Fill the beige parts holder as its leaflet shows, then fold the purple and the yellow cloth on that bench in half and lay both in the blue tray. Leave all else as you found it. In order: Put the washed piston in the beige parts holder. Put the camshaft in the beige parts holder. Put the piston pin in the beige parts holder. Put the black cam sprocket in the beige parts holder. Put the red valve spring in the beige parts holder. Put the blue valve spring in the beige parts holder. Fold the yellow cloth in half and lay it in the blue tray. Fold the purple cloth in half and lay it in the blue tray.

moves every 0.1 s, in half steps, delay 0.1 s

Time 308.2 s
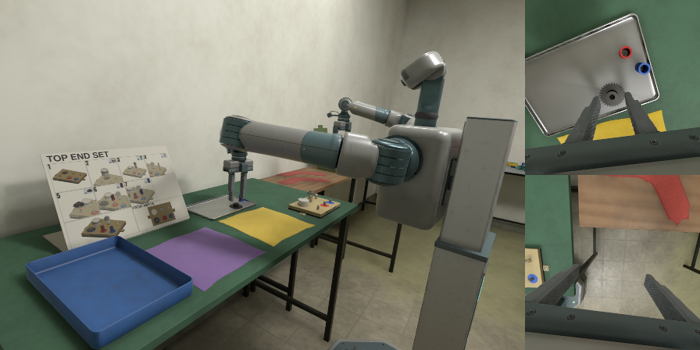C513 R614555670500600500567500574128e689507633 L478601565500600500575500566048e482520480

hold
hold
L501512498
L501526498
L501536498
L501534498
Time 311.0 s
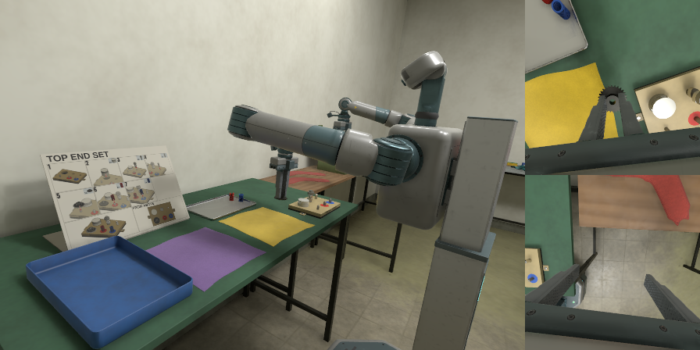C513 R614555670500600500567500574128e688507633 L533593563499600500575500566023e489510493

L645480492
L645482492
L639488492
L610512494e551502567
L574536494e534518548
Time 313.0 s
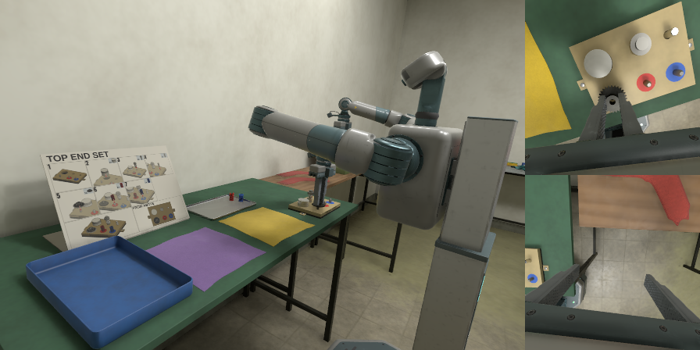C513 R614555670500600500567500574128e688507633 L569599562500600500575500566023e503512513

L501510496
L501510496
L499512497
L499512497
L499512497
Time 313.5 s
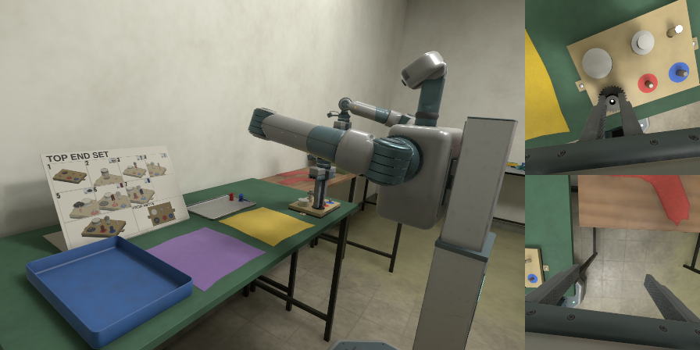C513 R614555670500600500567500574128e688507633 L569602562500600500575500566023e503514513

L501510498500500500518
hold
hold
hold
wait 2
L492464497
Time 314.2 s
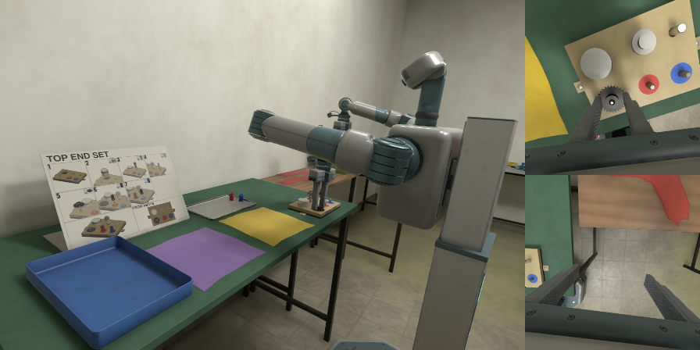C513 R614555670500600500567500574128e688507633 L569603562500600500575500566041e503515513

L478432501
L445424512502498501500
L410442521500496500500
L380470528500496500500e460490445
L366486531500496500500
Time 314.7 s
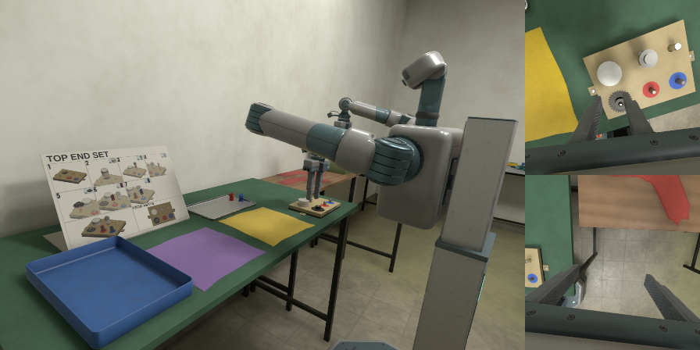C513 R614555670500600500567500574128e688507633 L557593565500600500574500567041e498509506

L362496532500496500500
L362500530500496500503
L362502530502496501500
L362502532501496503500
L362502532501496503500
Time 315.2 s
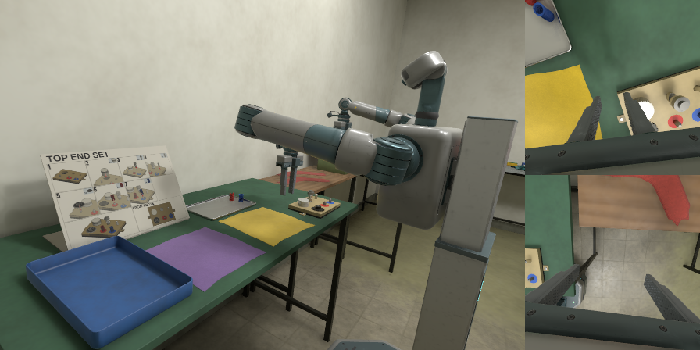C513 R614555670500600500567500574128e689507633 L529592572501600500572500569044e491512496

L362500532501496503500
L362500532502496501500e495514496
L362500532502496501500
L362500532501494503500
L362500532
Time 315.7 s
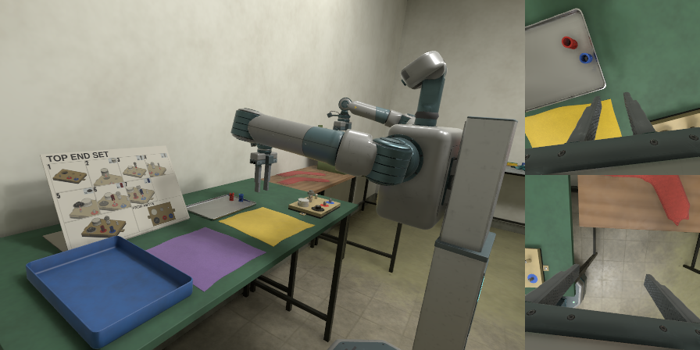C513 R614555670500600500567500574128e689507633 L500593579501600500570499571044e489515495

L363500532501496503500
L366502531501496503500
L386512528
L410522519501496503500
L447520511
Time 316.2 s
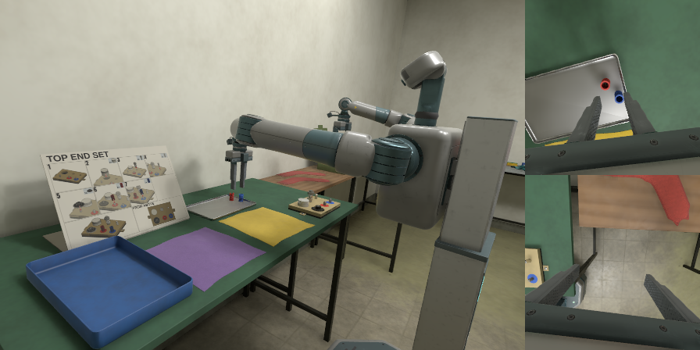C513 R614555670500600500567500574128e689507633 L474595586501600500568500573044e493520502

hold
L494502500
hold
hold
L501498498500500500500
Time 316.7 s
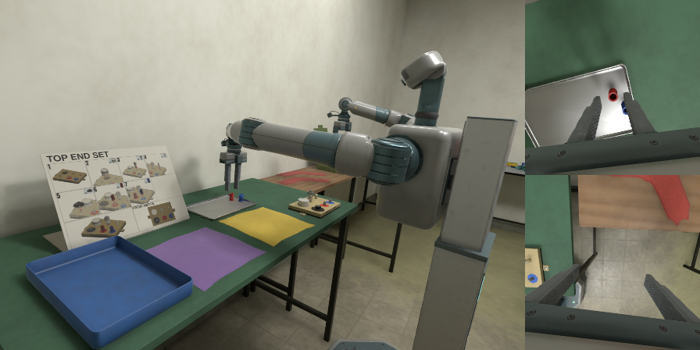C513 R614555670500600500567500574128e689507633 L471596586500600500568500574044e494522504

hold
hold
hold
L501518496
L501536496
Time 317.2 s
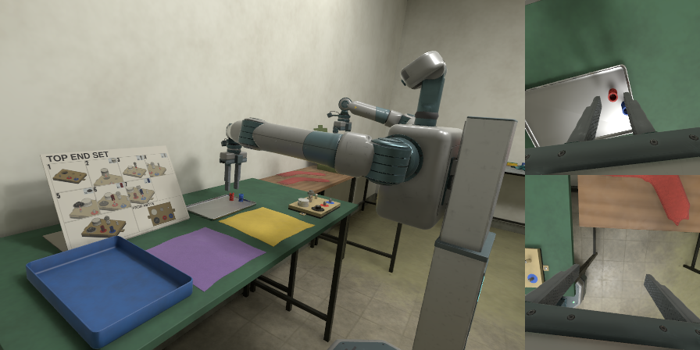C513 R614555670500600500567500574128e689507633 L471597587500600500568500574044e495522504

L503552497
L503550499
L503534499
hold
hold
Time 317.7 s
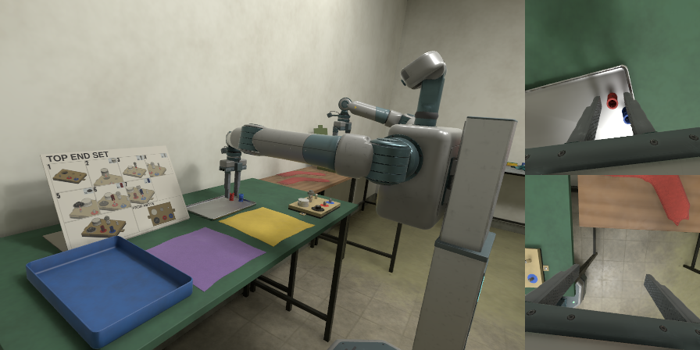C513 R614555670500600500567500574128e689507633 L471606587500600500568500574044e495527505

L501498496500500500465
hold
hold
hold
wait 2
L503464497
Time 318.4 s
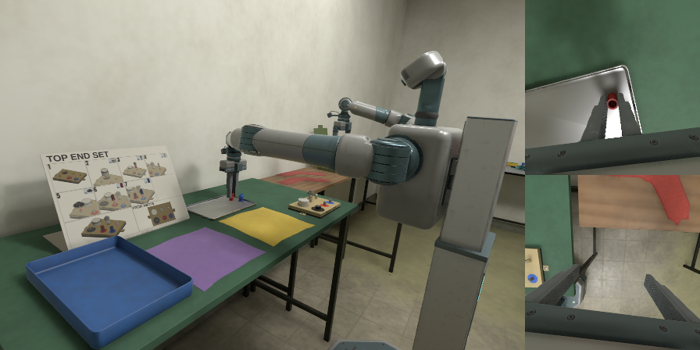C513 R614555670500600500567500574128e689507633 L471606587500600500568500574020e495527505

L510430495
L541410493
L574418490
L607444487
L625464487e496464488
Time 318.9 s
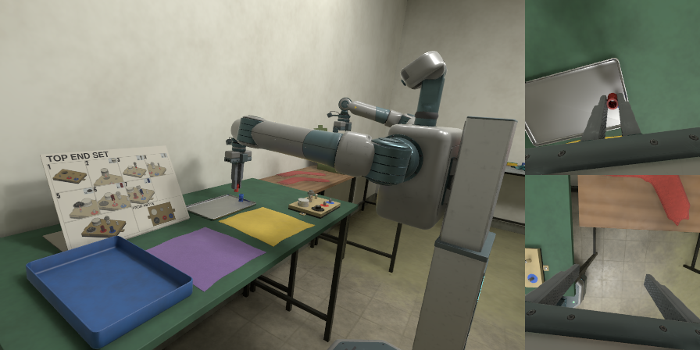C513 R614555670500600500567500574128e689507633 L481592586499600500568500574020e493518501

L634480486e499472491
L639484485e504474499
L639488484
L639488485
L639486485
